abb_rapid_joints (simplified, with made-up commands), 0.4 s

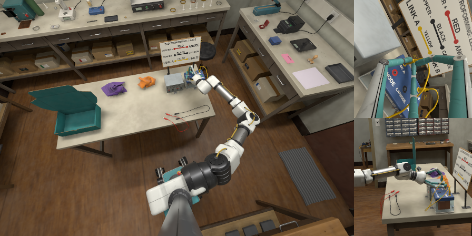R joints 52 64 -49 85 -140 26 -86, 809 -427 956, 94 0 -35, 18 -86 48, 9, tips 0 -8 200, 12 7 167, -9 8 201. Torso joints 318. Base. Camera 84 -33 1820, 37 -15 -92, -38 -93 0
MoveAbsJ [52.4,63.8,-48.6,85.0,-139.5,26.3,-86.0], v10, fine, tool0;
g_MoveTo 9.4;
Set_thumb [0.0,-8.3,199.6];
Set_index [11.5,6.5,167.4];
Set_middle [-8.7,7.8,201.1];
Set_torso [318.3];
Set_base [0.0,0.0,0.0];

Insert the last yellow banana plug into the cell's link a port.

MoveAbsJ [52.1,63.7,-48.6,84.9,-139.9,26.1,-85.9], v20, fine, tool0;
g_MoveTo 0.0;
Set_thumb [0.0,2.1,196.1];
Set_index [11.7,6.7,167.5];
Set_middle [3.5,-7.9,194.9];
Set_base [-0.1,-0.1,0.0];
